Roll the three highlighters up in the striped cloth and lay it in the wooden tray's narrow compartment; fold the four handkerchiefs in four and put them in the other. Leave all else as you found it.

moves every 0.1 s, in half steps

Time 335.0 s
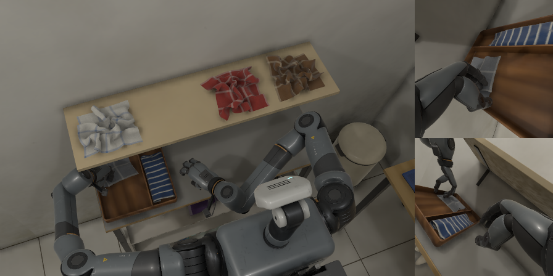C560 R493835403469589533439455565032t517523623i526571624m506571625r485571621e593789426 L413862406496599489468488406030t517476624i526430625m506430625r485430621e423781310

L501490498502494501500t500503500i500498500m500498500r500498500
L505486498504492499500t500504500i500496500m500496500r500496500
L509486499505490498500t500502500i500498500m500498500r500498500
L509490499505486498500t500505500i500495500m500495500r500495500
L509494499506486500500t500502500i500498500m500498500r500498500
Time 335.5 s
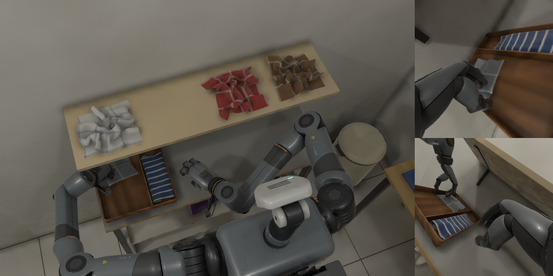C560 R493835403469589533439455565032t517523623i526571624m506571625r485571621e593789426 L415859406498600493478493403039t517481624i526425625m506425625r485425621e423777307

L511498500506486500500t500506500i501494500m500494500r499494500
L513500498504486499500t500501500i500499500m500499500r500499500
L515502499504486499500t500506500i501494500m500494500r499494500
L519502500504486499500t500502500i500499500m500499500r500499500
L521504501504484499500t500507500i501494500m500493500r499493500
